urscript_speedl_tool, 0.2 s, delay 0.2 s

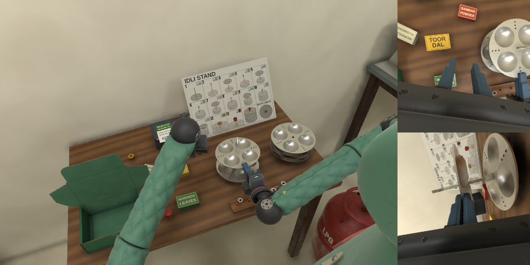R 100 875 675, -26 10 96, 3 99 -10, 3. L -87 783 685, 3 91 41, 100 0 -6, 30. Base. Camera 991, -6 71 71, 100 9 0

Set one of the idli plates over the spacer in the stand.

speedl(in_tool([0.000, 0.061, 0.006, -0.05, 0.00, 0.01]), a=5) # right
rq_move(255) # right
speedl(in_tool([0.000, 0.000, 0.000, 0.00, 0.00, 0.00]), a=5) # left
rq_move(186) # left
set_base([0.000, 0.000, 0.00])
